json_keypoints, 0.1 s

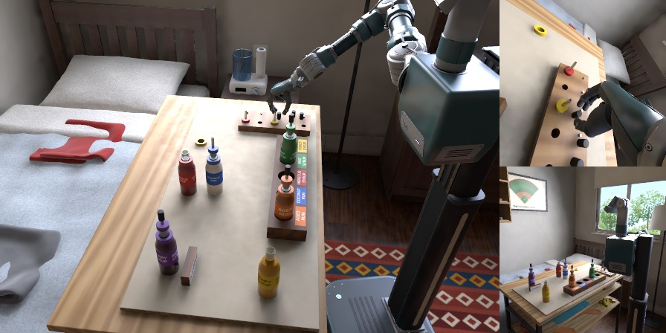R 329 -529 74, 0 0 -100, 86 -51 0, 23, tips 15 28 124, 24 66 125, 7 66 125, -10 41 66, -21 39 60. Base. Camera 630 845 934, -11 -77 -63, -99 13 2
{"arm": {"points": [329.5, -529.1, 194.1, 310.7, -517.7, 74.2, 347.5, -539.6, 74.0], "thumb": [14.5, 27.8, 124.2], "index": [23.6, 65.6, 125.3], "middle": [6.5, 65.6, 125.3], "ring": [-9.6, 40.5, 66.3], "little": [-21.4, 39.0, 59.5]}, "base": [0.0, 0.0, 0.000]}

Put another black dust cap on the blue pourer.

{"arm": {"points": [329.6, -529.2, 186.1, 311.1, -517.9, 66.2, 347.5, -539.7, 66.0], "thumb": [14.6, 27.7, 124.2], "index": [23.6, 65.4, 125.3], "middle": [6.5, 65.7, 125.3], "ring": [-9.6, 40.6, 65.8], "little": [-21.1, 39.1, 59.0]}, "base": [0.2, 0.0, 0.000]}
